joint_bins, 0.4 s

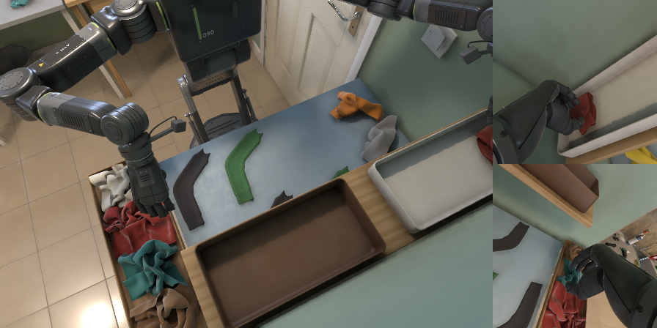R joints 93 71 -81 115 -115 78 -124, 470 -335 318, 0 0 -100, 98 -18 0, 30, tips 15 24 124, 21 70 125, 4 69 125, -12 70 122, -27 72 109. L joints 88 39 -47 51 56 -67 4, 700 408 438, 28 0 -96, -96 -2 -28, 26, tips 15 -26 124, 21 -67 126, 4 -67 125, -12 -68 122, -28 -69 109. Torso joints 390. Base. Camera 767 -240 1043, -37 15 -92, 45 89 -3

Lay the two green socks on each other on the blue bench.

128 128 128 128 128 128 128 80 128 128 128 128 128 128 128 128 128 128 128 128 128 128 128 126 135 131 159 124 122 144 69 128 128 128 128 128 128 128 128 128 128 128 128 128 128 128 128 128 128 128
